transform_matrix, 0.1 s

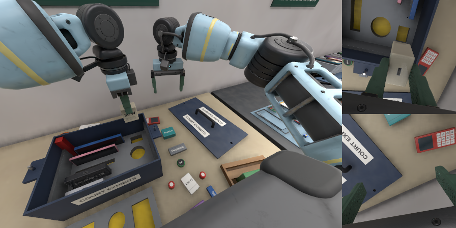R 608 -194 1043, 0 0 -100, 26 97 0, 104. L 516 -14 1069, 0 0 -100, 100 0 0, 30. Base. Head -23 43. Camera 194 -32 1306, 67 -29 -68, -39 -92 0
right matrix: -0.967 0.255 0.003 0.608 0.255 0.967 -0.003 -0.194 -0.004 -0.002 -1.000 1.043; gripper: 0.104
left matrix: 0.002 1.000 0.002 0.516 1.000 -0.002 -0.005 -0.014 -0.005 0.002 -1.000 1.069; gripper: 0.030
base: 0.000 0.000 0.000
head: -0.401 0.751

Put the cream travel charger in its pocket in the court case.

right matrix: -0.967 0.255 0.003 0.608 0.255 0.967 -0.003 -0.195 -0.004 -0.002 -1.000 1.042
left matrix: 0.002 1.000 0.001 0.517 1.000 -0.002 -0.004 -0.015 -0.004 0.001 -1.000 1.069; gripper: 0.021
head: -0.398 0.750
